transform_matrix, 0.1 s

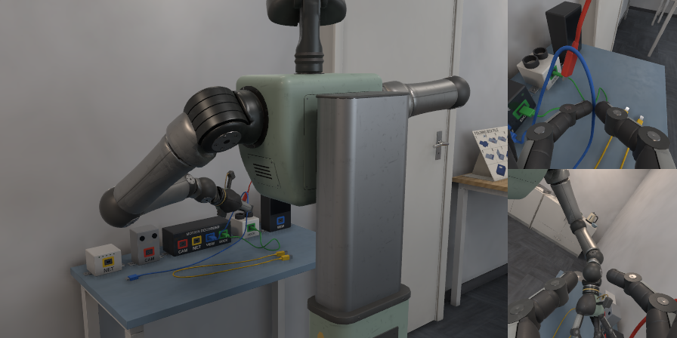R 393 -265 1219, -5 100 -5, 79 7 61, 30, tips 0 -25 145, 23 103 129, 0 23 147, -23 108 124. L 539 -164 953, 28 -84 -46, -95 -32 0, 2, tips 0 12 145, 23 -103 129, 0 -7 147, -23 -98 134. Base. Camera -818 795 1423, 79 -58 -20, -59 -80 -1
right matrix: -0.614 0.788 -0.046 0.393 0.013 0.069 0.998 -0.265 0.790 0.611 -0.053 1.219; gripper: 0.030; thumb: 0.000 -0.025 0.145; index: 0.023 0.103 0.129; middle: 0.000 0.023 0.147; ring: -0.023 0.108 0.124
left matrix: 0.147 -0.948 0.283 0.539 -0.440 -0.319 -0.839 -0.164 0.886 -0.001 -0.465 0.953; gripper: 0.002; thumb: 0.000 0.012 0.145; index: 0.023 -0.103 0.129; middle: 0.000 -0.007 0.147; ring: -0.023 -0.098 0.134
base: 0.000 0.000 0.000

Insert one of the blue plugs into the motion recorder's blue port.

right matrix: -0.616 0.786 -0.045 0.393 0.016 0.069 0.997 -0.265 0.788 0.614 -0.055 1.219; index: 0.023 0.102 0.130; middle: 0.000 0.023 0.146; ring: -0.023 0.111 0.117
left matrix: 0.157 -0.942 0.297 0.531 -0.438 -0.336 -0.834 -0.139 0.885 0.000 -0.465 0.979; gripper: 0.001; thumb: 0.000 0.007 0.145; middle: 0.000 -0.001 0.147; ring: -0.023 -0.102 0.129
